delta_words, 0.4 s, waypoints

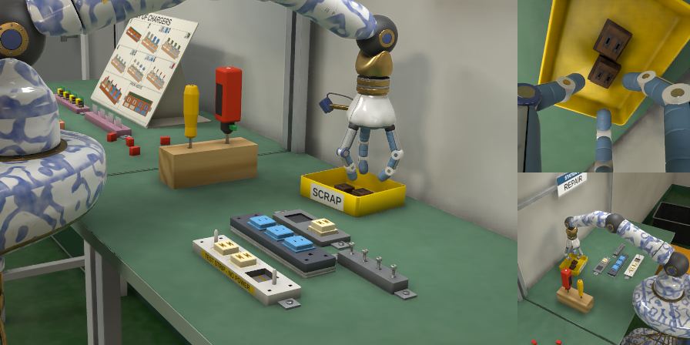R 212 404 1387, -1 100 0, 86 0 52, 46, tips 0 -31 146, 27 15 147, -26 15 146. Base. Camera 467, 1 28 96, 100 -3 0

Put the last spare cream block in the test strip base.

R left 73 up 3 near 147 tipaway 0 open 1t500500500i499500500m500500500 B500500500
